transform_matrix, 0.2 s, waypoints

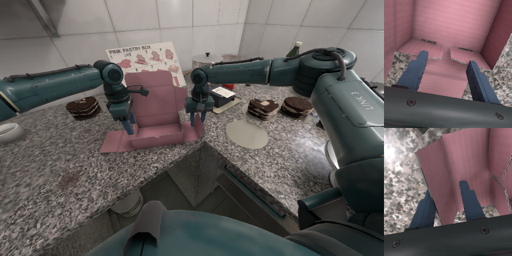R 532 -160 41, 0 6 -100, 7 100 6, 34. L 546 112 72, 1 -1 -100, -100 7 -1, 57. Base. Head -15 42. Camera 108 -22 411, 72 -19 -67, -26 -97 0
right matrix: -0.998 0.065 -0.001 0.532 0.065 0.996 0.060 -0.160 0.005 0.060 -0.998 0.041; gripper: 0.034
left matrix: -0.066 -0.998 0.007 0.546 -0.998 0.066 -0.007 0.112 0.006 -0.007 -1.000 0.072; gripper: 0.057
base: 0.000 0.000 0.000
head: -0.264 0.734

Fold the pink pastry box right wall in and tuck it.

right matrix: -0.998 0.066 -0.006 0.533 0.066 0.998 -0.005 -0.156 0.005 -0.005 -1.000 0.035; gripper: 0.000
left matrix: -0.069 -0.998 -0.001 0.546 -0.998 0.069 -0.003 0.113 0.003 0.001 -1.000 0.065
head: -0.266 0.733
